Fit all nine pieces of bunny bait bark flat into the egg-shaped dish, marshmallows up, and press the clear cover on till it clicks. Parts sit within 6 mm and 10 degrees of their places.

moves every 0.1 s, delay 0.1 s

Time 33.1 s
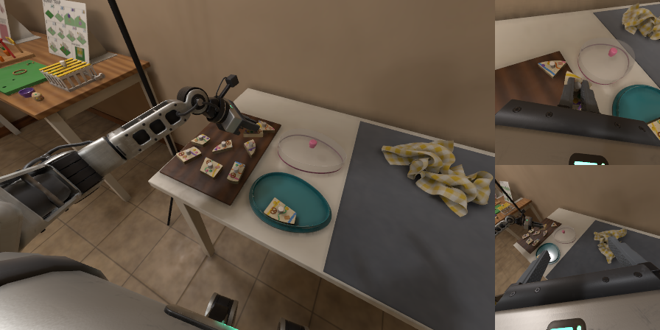C550 R616522270475544586596500528110e615560189 L508593369574560530538500407014e417569301 E517549

L515500467500518500500
L515500468500518500500
L515500468500518500500
L515500468500518500500
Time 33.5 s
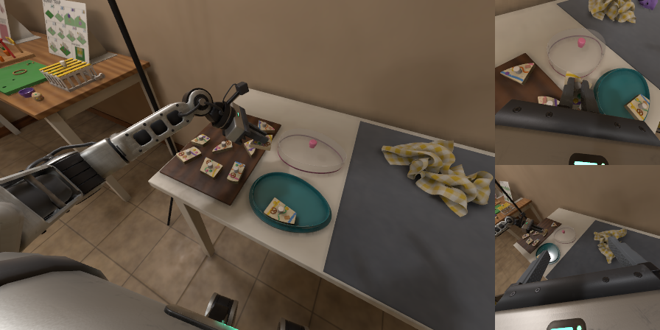C550 R616522270475544586596500528110e615560189 L513593357579561512515500401014e418569301 E517549

L514500468500518500500
L514499469500518500500
L514501469499518500500
L511509475499514500500
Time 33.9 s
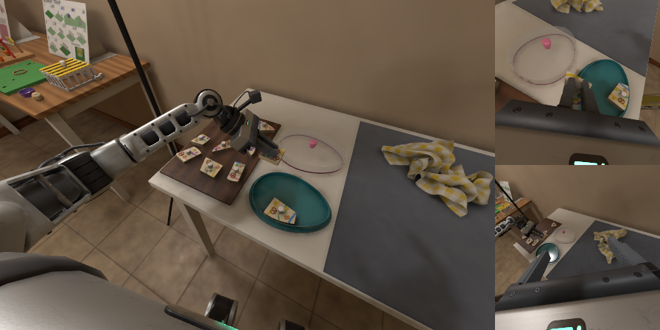C550 R616522270475544586596500528110e615560189 L520593341578561487484500401014e422570303 E517549

L508516483500509500500
L504515491500505500500
L501511497
L500507500
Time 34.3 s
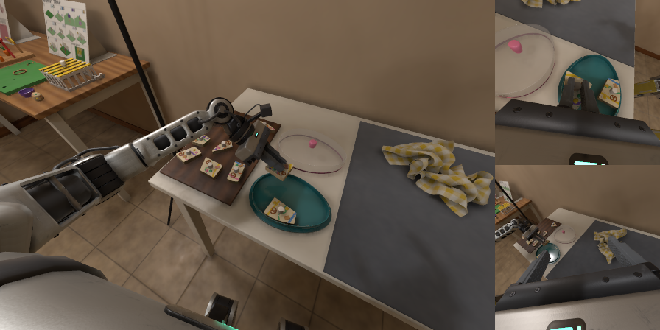C550 R616522270475544586596500528110e615560189 L524597333575561475469500405014e426572303 E517549

L500504501
L500503501
hold
L499501500
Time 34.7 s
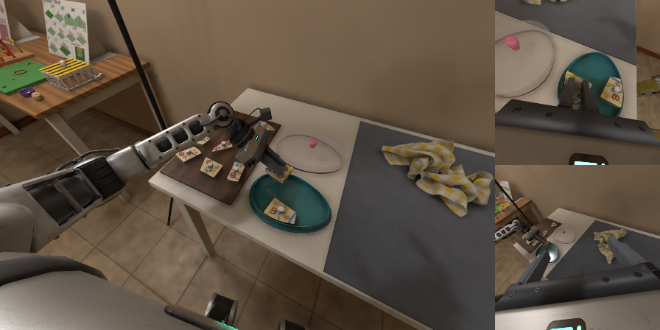C550 R616522270475544586596500528110e615560189 L524600333575561475468500405014e426573302 E517549

hold
hold
hold
L500506500
L500513500
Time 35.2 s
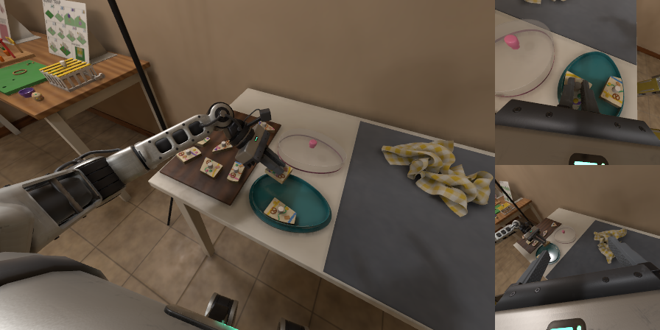C550 R616522270475544586596500528110e615560189 L524601333575561475469500405014e426573302 E517549

L500515500500499500500
L500513501
L500510501
L500507500
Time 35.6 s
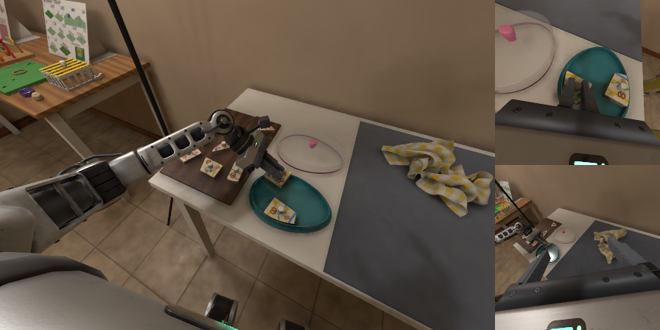C550 R616522270475544586596500528110e615560189 L524606333576561475469500405014e426575301 E517549

L500505500
L500504501
L500503500
L500502500501500500515
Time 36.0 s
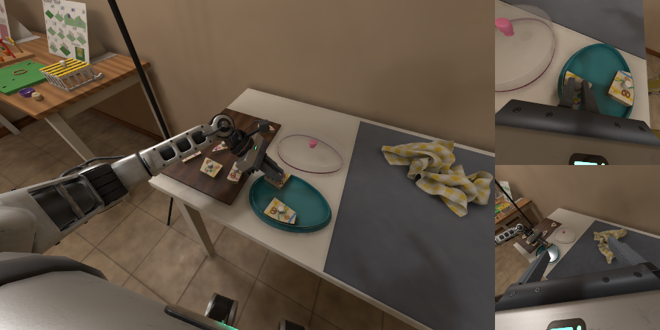C550 R616522270475544586596500528110e615560189 L524609333576561475469500405014e427576300 E517549

L500501500500500500513
L499501500500500500500
hold
L500497500
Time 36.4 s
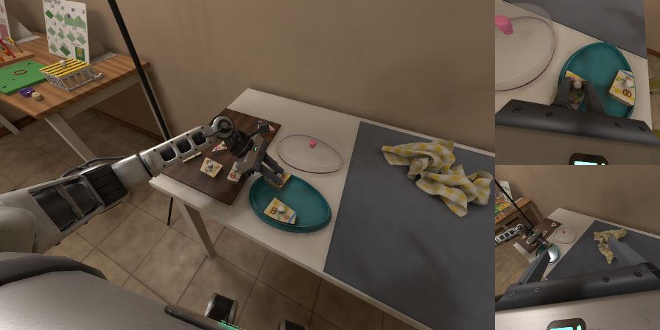C550 R616522270475544586596500528110e615560189 L524610333576561476469500405027e427576300 E517549

L500487501
L500476504500499500529
L498469517500494500500
L497469532500489500500
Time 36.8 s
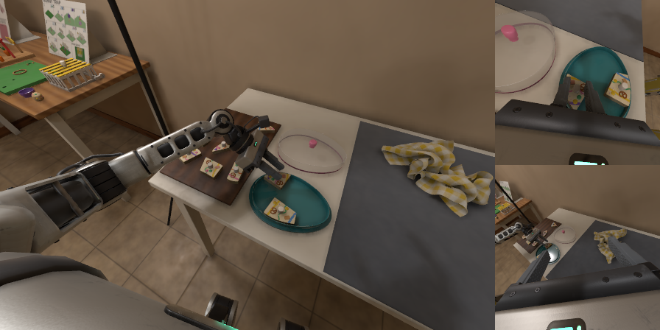C550 R616522270475544586596500528110e615560189 L524604334576561476470500405038e426574301 E517549

L495480544500485499500
L495494551500482499500
L494500554500481500500
L494500555500481500500
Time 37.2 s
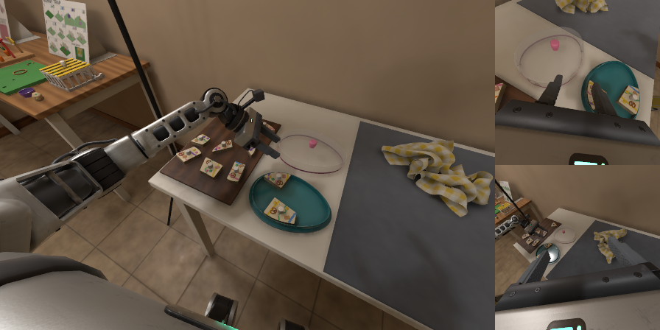C550 R616522270475544586596500528110e615560189 L522595351580560493491500400056e427570305 E517549

L494500555500480499500
L494500555500480499500
L494500555501481500500
L494502553501481500500
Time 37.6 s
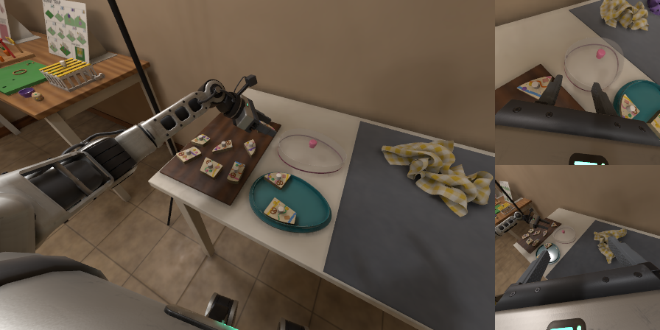C550 R616522270475544586596500528110e615560189 L519596372579560513517499401056e433566309 E517549

L495509542500485500500
L497516528500490500500
L499516514501494500500
L500512505
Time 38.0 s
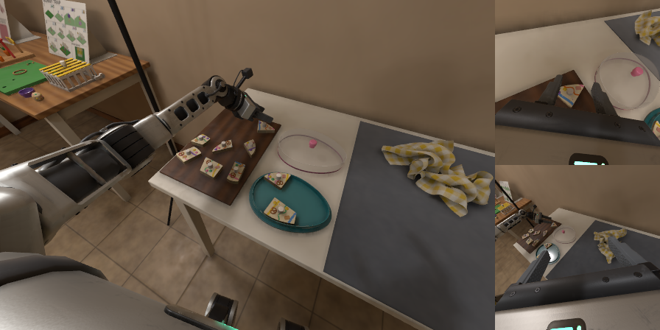C550 R616522270475544586596500528110e615560189 L517599394574559532541499409056e442563313 E517549

L500508501
L500506500
hold
L500502500
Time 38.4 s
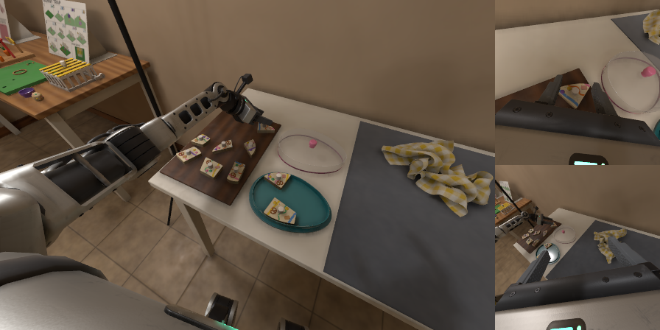C550 R616522270475544586596500528110e615560189 L517602395573559534543500410056e444564312 E517549

hold
hold
hold
L500505499500500500476
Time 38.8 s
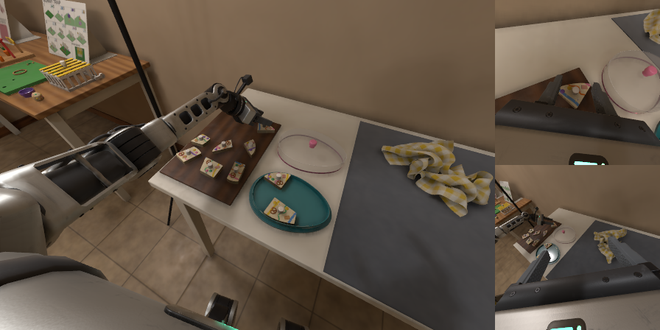C550 R616522270475544586596500528110e615560189 L517603395573559534543500410056e444564312 E517549

L500510499
L501512499
L501509500
L500506500
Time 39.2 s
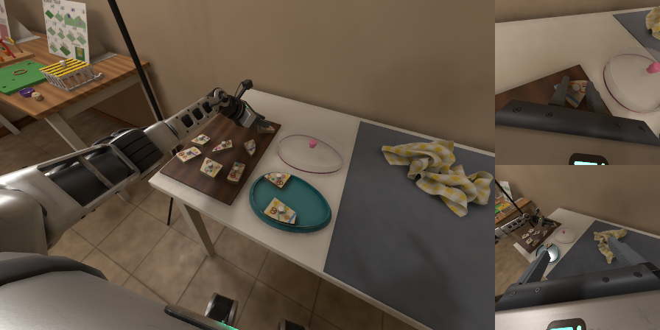C550 R616522270475544586596500528110e615560189 L517607395573559534543500410032e445565312 E517549

L500504500
hold
hold
L500500500500500500477
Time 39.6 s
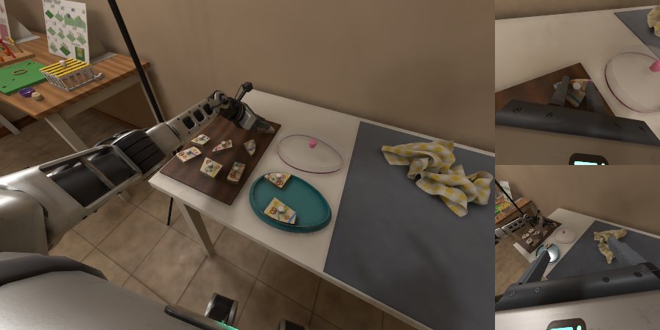C550 R616522270475544586596500528110e615560189 L517609395573559534543500410032e446565311 E517549

hold
hold
hold
L500498500
L500489500
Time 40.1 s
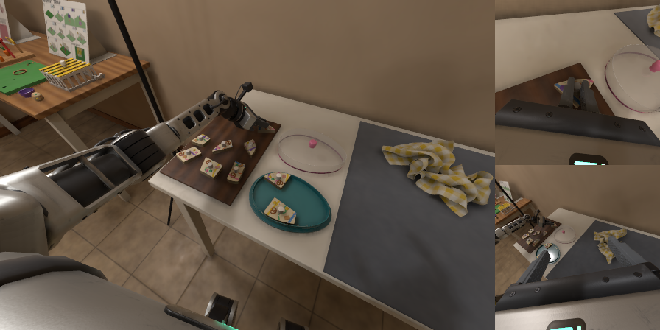C550 R616522270475544586596500528110e615560189 L517609395573559534543500410014e446565311 E517549

L500476499
L503465492500501500500e485496501
L507461482500502500500e481498499
L513473467500503500500
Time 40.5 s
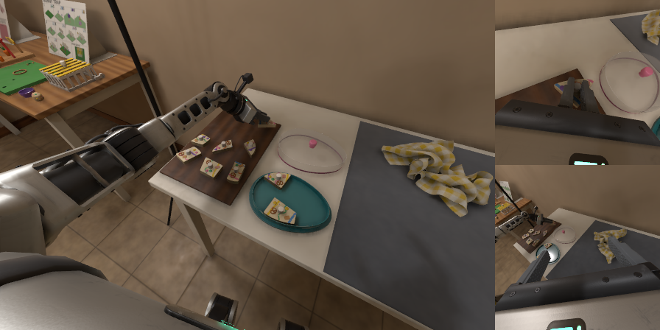C550 R616522270475544586596500528110e615560189 L518599393573559534542500409014e442564312 E517549

L517489455500504500500
L519498450499505500500
L519500450499506500500
L520501449500506500500
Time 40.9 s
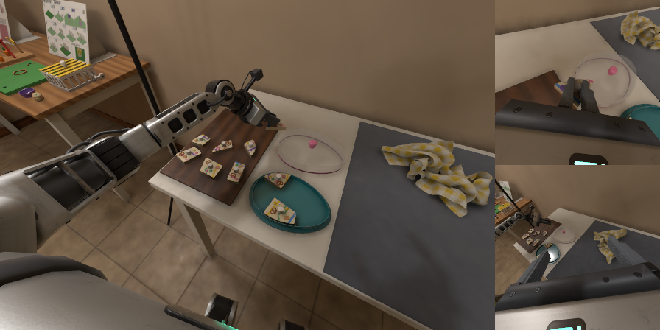C550 R616522270475544586596500528110e615560189 L524592376574560530538500407014e433567308 E517549

L520500449500505499500
L520499449500505499500
L519500450499505500500
L519501450499505500500
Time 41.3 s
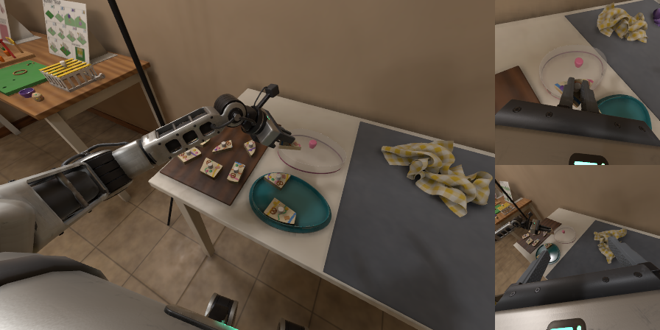C550 R616522270475544586596500528110e615560189 L533592353577559525530500405014e429572304 E517549

L519500450500505500500
L519500450500505500500
L519501452500505500500
L514511463
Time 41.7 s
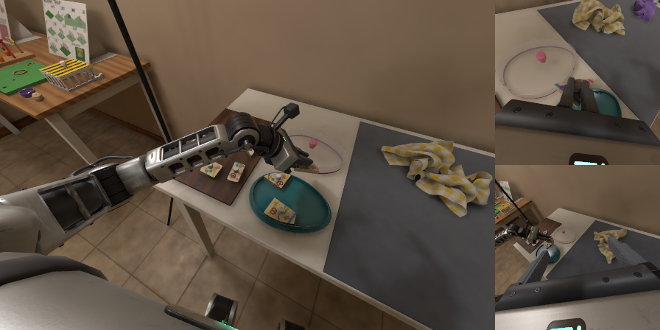C550 R616522270475544586596500528110e615560189 L540592334578559520524500403014e431577301 E517549

L509519477500502500500
L504517489
L501511497
L500508500
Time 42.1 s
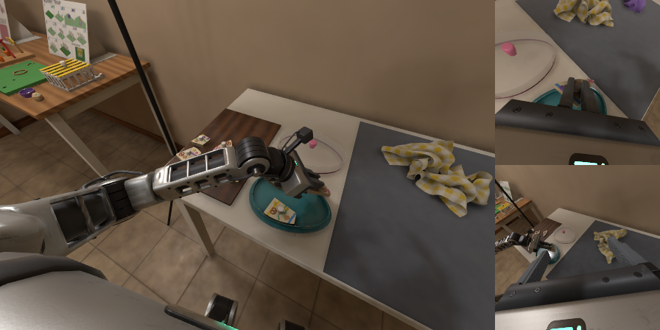C550 R616522270475544586596500528110e615560189 L546598320579559516520500402014e433582296 E517549

L500505501
L500503500
hold
hold
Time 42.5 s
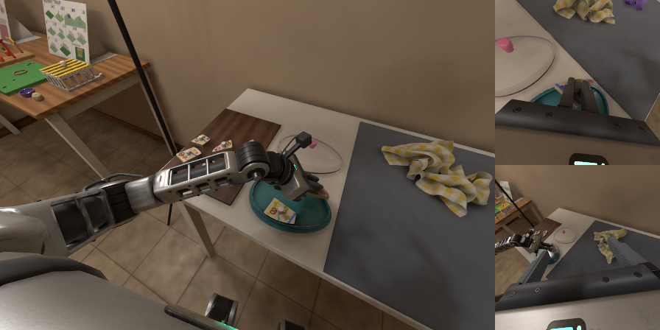C550 R616522270475544586596500528110e615560189 L546601320579559516520500402014e433582295 E517549

hold
L499507501
L499513501
L499515500
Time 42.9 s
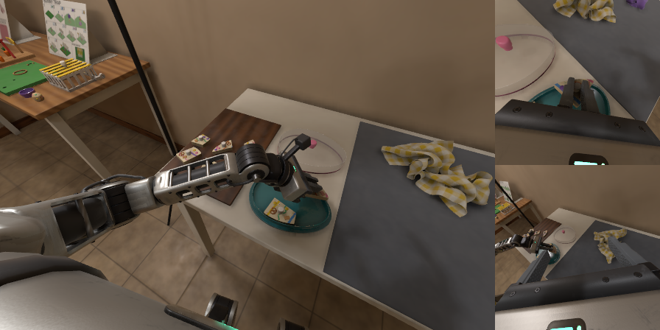C550 R616522270475544586596500528110e615560189 L545603320579560516520500402014e433583295 E517549

L500513500500499500500
L500510500
L500507500
L500505500
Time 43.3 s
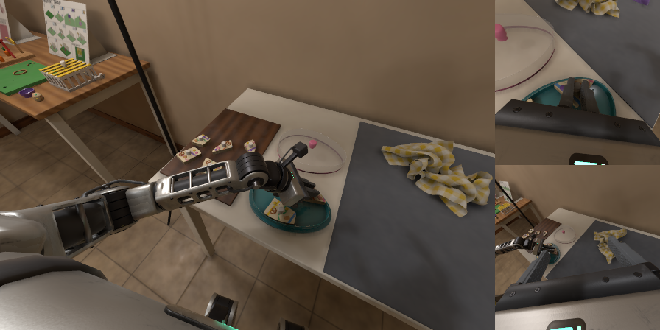C550 R616522270475544586596500528110e615560189 L545608320579559517521500402014e433584293 E517549

L501504500
L501503500
L500502500500500500514
hold
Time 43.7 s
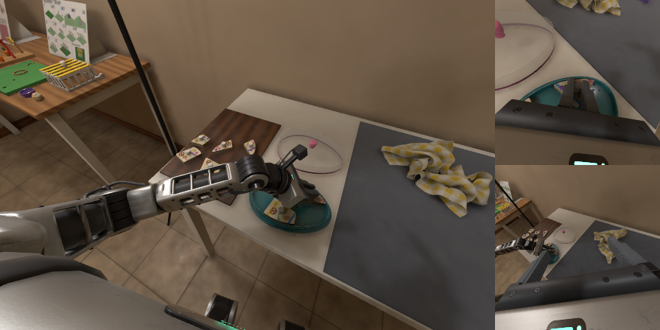C550 R616522270475544586596500528110e615560189 L546609320579559517521500402014e433585293 E517549

hold
hold
L500498500
L500487500
L497476502500501501528
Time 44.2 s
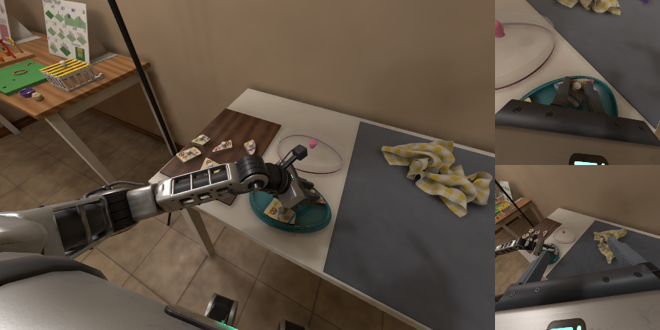C550 R616522270475544586596500528110e615560189 L545609320579560517521500402028e433585293 E517549

L483472507499502505500
L468474513498504509500
L457484517498506512500
L451495520497507514500
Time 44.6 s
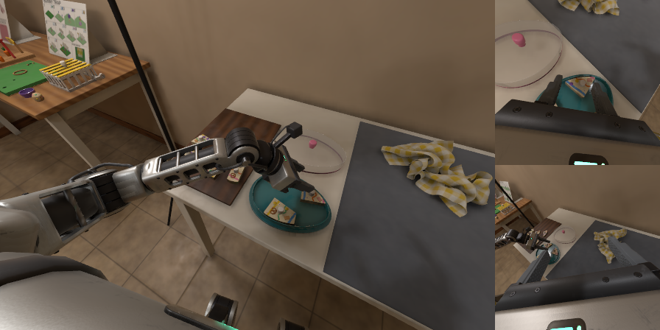C550 R616522270475544586596500528110e615560189 L536598324573567512517500401056e429578299 E517549

L448501521498507515500
L447501522498507515500
L447501522498507515500
L447501522499507515500
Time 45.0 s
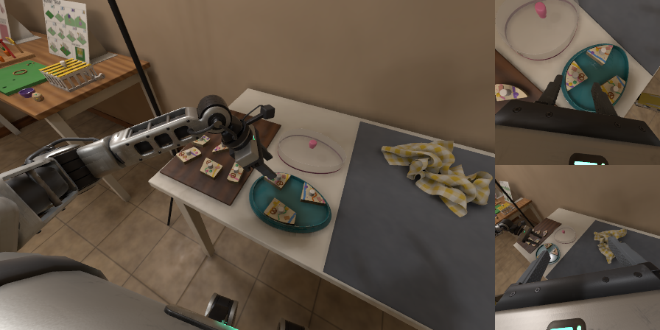C550 R616522270475544586596500528110e615560189 L513597333558582503506500400056e417566303 E517549

L447501521500507515500
L447501521500506515500
L448501521500506516500
L448501521501507516500
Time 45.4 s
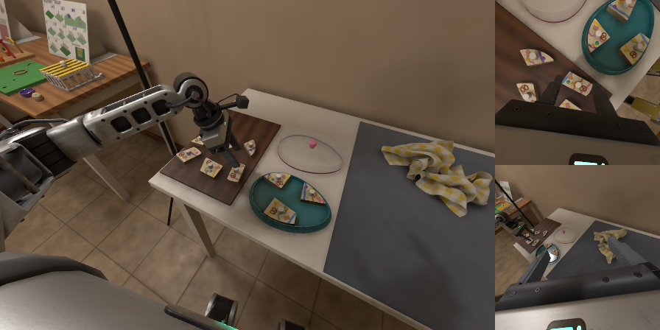C550 R616522270475544586596500528110e615560189 L493598341541591499497500400056e410557304 E517549

L447500521501507515500
L447500522502506515500
L448500522502506515500
L450502521502507515500
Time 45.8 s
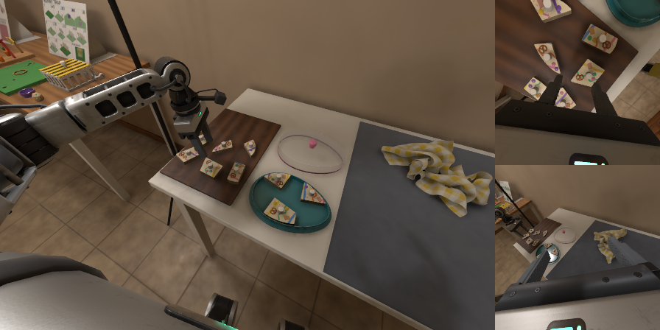C550 R616522270475544586596500528110e615560189 L467598352516599498486500401056e406551304 E517549

L460509516502505512500
L472516511502503508500
L486516505501502504500
L496511502
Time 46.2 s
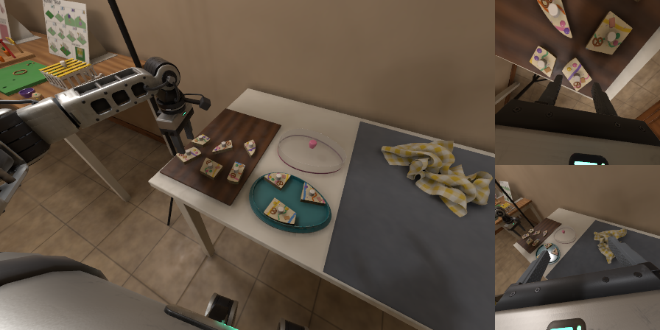C550 R616522270475544586596500528110e615560189 L451603358501600499479499402056e404549304 E517549

L501507500
L501505500
L500503500
L500502500
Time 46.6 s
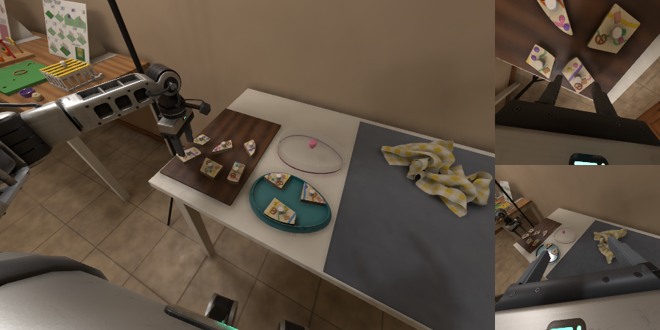C550 R616522270475544586596500528110e615560189 L451605358500600499479500402056e404550304 E517549

hold
hold
hold
L501505499500500500476
L501510499
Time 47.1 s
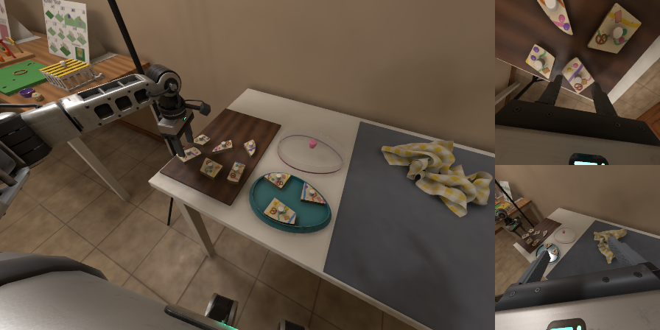C550 R616522270475544586596500528110e615560189 L451606358500600500479500402056e404550304 E517549

L501511499
L500509500
L500506500
L500504500
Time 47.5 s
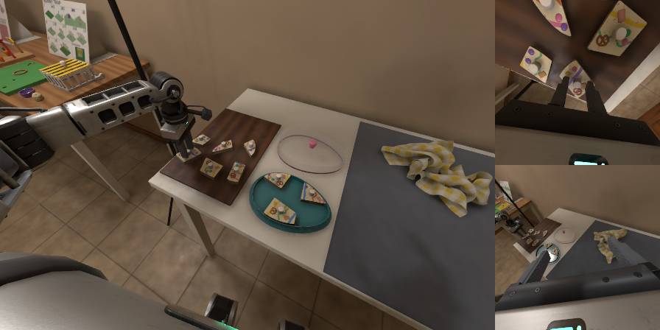C550 R616522270475544586596500528110e615560189 L451609358500600499479499402032e404551303 E517549

hold
hold
L500500500501500500477
hold
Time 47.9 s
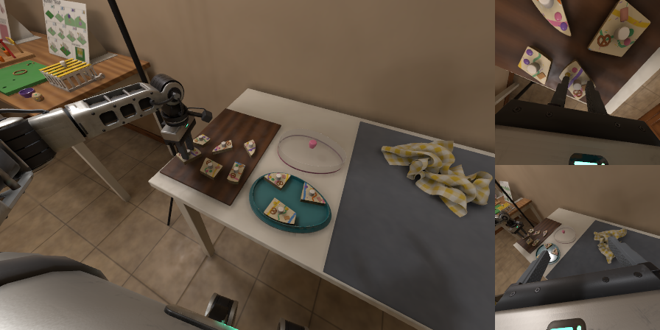C550 R616522270475544586596500528110e615560189 L451611358500600500479500402032e404552303 E517549

hold
hold
L500498500
L500488500
L501476500500499500500
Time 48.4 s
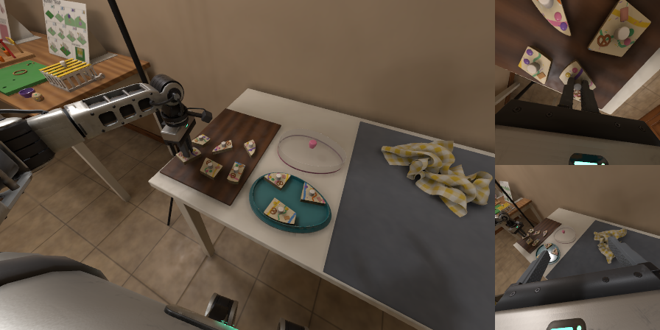C550 R616522270475544586596500528110e615560189 L451611358500600500479500402014e404552303 E517549

L507467497500495500500
L514466493499490500500
L519476490499485500500
L522489488500482500500
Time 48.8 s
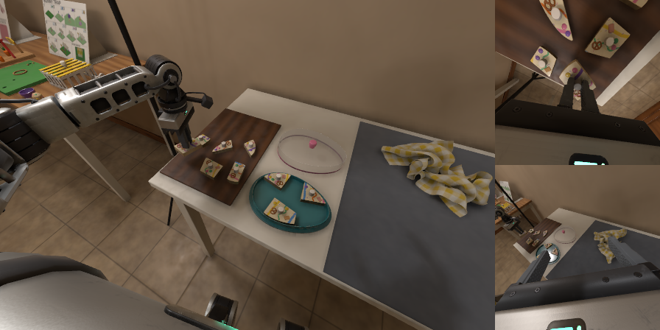C550 R616522270475544586596500528110e615560189 L454598357500600500487500401014e404548305 E517549

L523497488500481500500
L523500488500482500500
L524500487500482500500
L524500487500481500500
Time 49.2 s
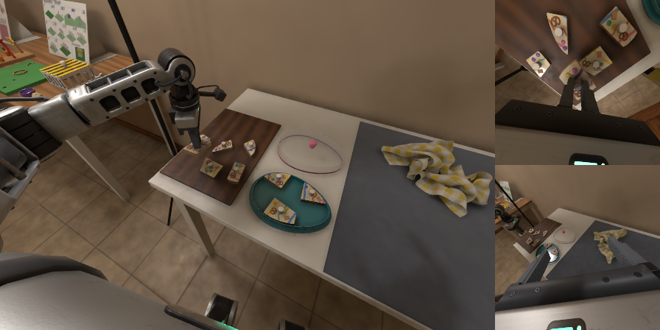C550 R616522270475544586596500528110e615560189 L463595352500600500511500401014e408549307 E517549

L523500488500481500500
L523501488500482500500
L523500487500482500500
L523500487500482500500
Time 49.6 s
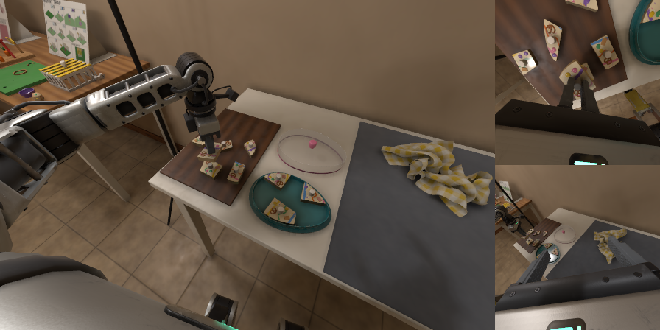C550 R616522270475544586596500528110e615560189 L474595346500600501541500409014e413552309 E517549

L524500488500481500500
L524500488500481500500e515500507
L523500487500482500500e514498507
L523500488500482499500e515500506
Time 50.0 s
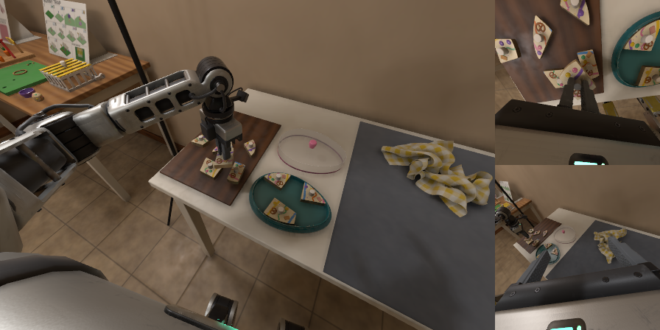C550 R616522270475544586596500528110e615560189 L485596340500600500565501424014e420554311 E517549

L523500488500481499500e516499506
L523500488500481500500e517498506
L524499488500482500500e518498506
L524500488500482500500e517495507
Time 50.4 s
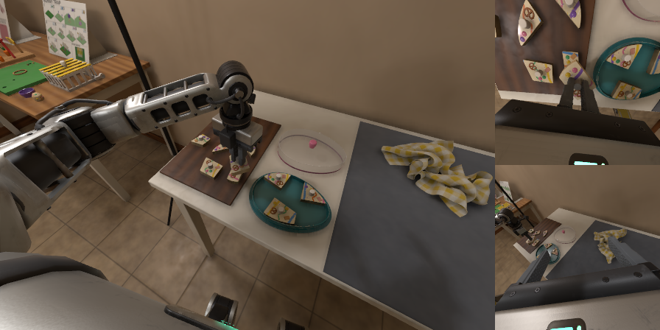C550 R616522270475544586596500528110e615560189 L495595335500600501584500446014e427554314 E517549

L523500488500481500500e518496506
L523500487500481500500
L523500487500482499500
L522502488500482499500e519496504
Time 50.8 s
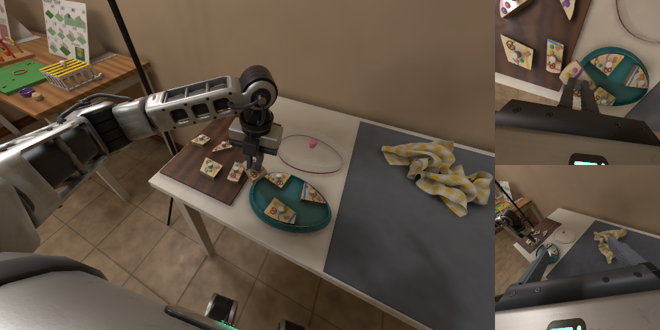C550 R616522270475544586596500528110e615560189 L505595329500600501596501471014e435553316 E517549

L519508491500485500500e515496503
L513515493500489500500
L507515496
L502511499
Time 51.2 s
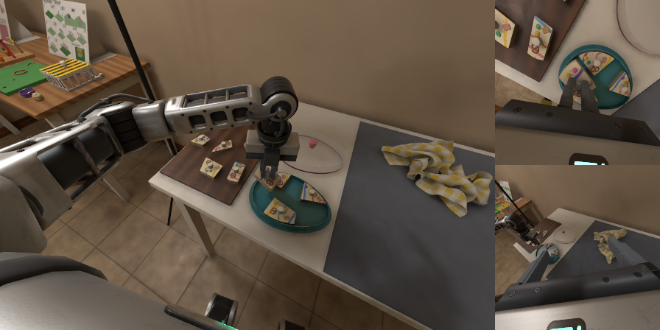C550 R616522270475544586596500528110e615560189 L513599325500600500600500493014e442553317 E517549

L500507500500500500500
L500505500
L500503500
hold
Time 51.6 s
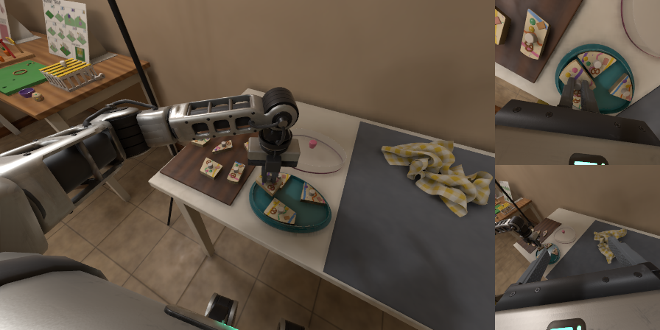C550 R616522270475544586596500528110e615560189 L514603325500600500600500494014e443555316 E517549

hold
hold
L499506500
L499512500
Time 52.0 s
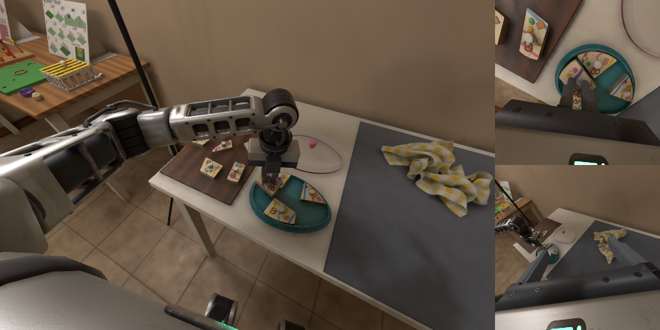C550 R616522270475544586596500528110e615560189 L514603325500600501600500494014e443555316 E517549

L499514500
L500512501
L500509501
L500507500
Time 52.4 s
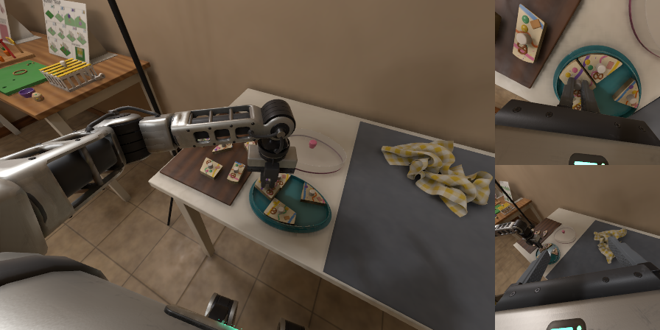C550 R616522270475544586596500528110e615560189 L514609325500600500600500494014e442557315 E517549

L500506500
L500505501
L500503501500500500500
L499502500500500500515
